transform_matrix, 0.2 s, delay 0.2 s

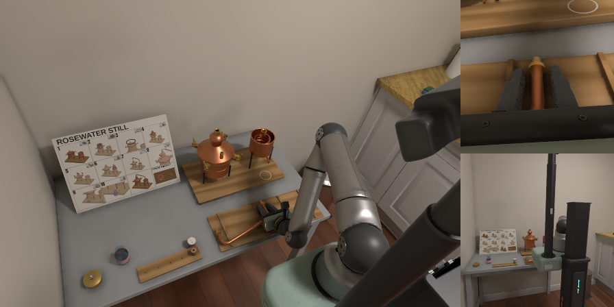R 434 -11 24, 91 -2 -42, -2 -100 0, 31. Base. Camera -132 495 1038, 62 -35 -70, -41 -91 9
matrix: 0.421 -0.022 0.907 0.434 -0.008 -1.000 -0.021 -0.011 0.907 0.001 -0.421 0.024; gripper: 0.031
base: 0.000 0.000 0.000

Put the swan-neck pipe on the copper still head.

matrix: 0.422 -0.020 0.906 0.433 -0.007 -1.000 -0.019 -0.011 0.907 0.002 -0.422 0.023; gripper: 0.000
